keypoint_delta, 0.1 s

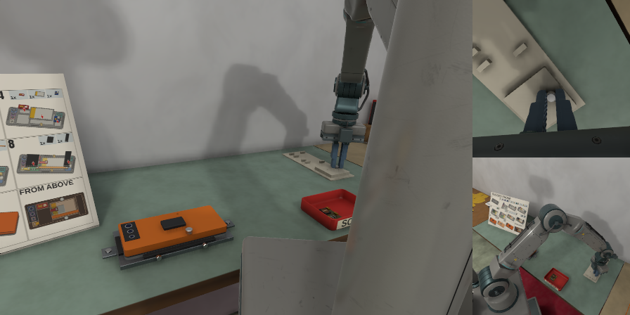R 312 297 806, 1 100 -1, 99 -1 -10, 10. Base. Camera 325, 2 34 94, 100 -5 0

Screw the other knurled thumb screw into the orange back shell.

R500496500504500500495500501 B500500500
